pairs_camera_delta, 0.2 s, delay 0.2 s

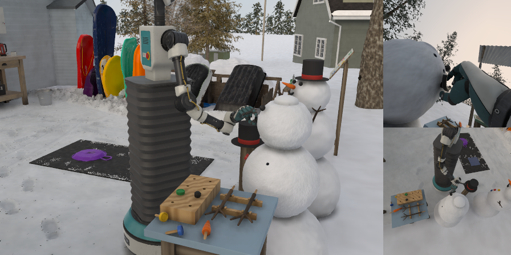R 329 -44 1854, 44 51 -74, 4 -83 -55, 20, tips 15 23 124, 15 72 125, 6 43 74, -10 40 66, -21 39 60. Base. Camera 1451, 0 -96 -28

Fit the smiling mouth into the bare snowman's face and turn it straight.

position x=+0 y=+0 z=-1 rotation rx=+0.0 ry=+0.0 rz=+0.1 grip=-6 thumb thumb_x=+0 thumb_y=+4 thumb_z=+0 index index_x=+0 index_y=-4 index_z=+0 middle middle_x=+0 middle_y=+0 middle_z=+0 ring ring_x=+0 ring_y=+0 ring_z=+0 little little_x=+0 little_y=+0 little_z=+0 | base forward=+0 left=+0 turn_left=+0.0
